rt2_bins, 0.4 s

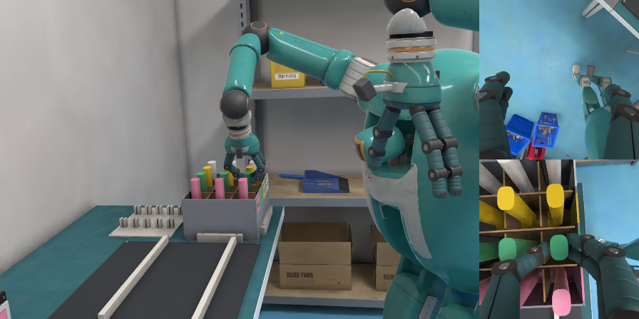R 339 -338 144, -23 -40 -89, -86 50 0, 18, tips 0 -18 145, 12 17 146, -12 17 147. L 359 358 316, 0 0 -100, 0 -100 0, 126, tips 0 75 145, 12 -74 147, -12 -74 147. Base. Camera 785 900 497, -32 -92 -23, -94 34 -5

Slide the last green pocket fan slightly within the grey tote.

0 129 128 131 132 129 128 249 128 128 128 128 128 128 128 128 128 128 128 128 128 128 128 0 128 128 128 128 128 128 128 128 128 128 128 128
